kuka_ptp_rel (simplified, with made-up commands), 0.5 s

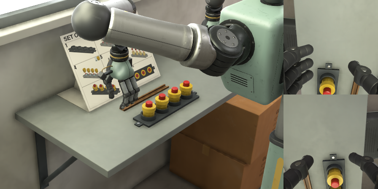R joints 122 52 -121 130 -74 11 -16, 416 -251 154, 1 0 -100, -100 -1 -1, 55, tips 0 -37 145, 23 103 129, 0 36 147, -23 100 131. L joints 122 55 -121 130 -76 11 -18, 410 267 153, -1 0 -100, 100 1 -1, 54, tips 0 37 145, 23 -35 147, 0 -35 146, -23 -35 147. Torso joints 691. Base. Camera -557 1239 942, 58 -65 -49, -73 -68 3

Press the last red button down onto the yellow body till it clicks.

R: GRIP(55.2)
L: PTP_REL {A1 -0.03, A2 0.16, A3 -0.05, A4 0.13, A5 -0.01, A6 -0.12, A7 -0.03}
L: GRIP(55.1)
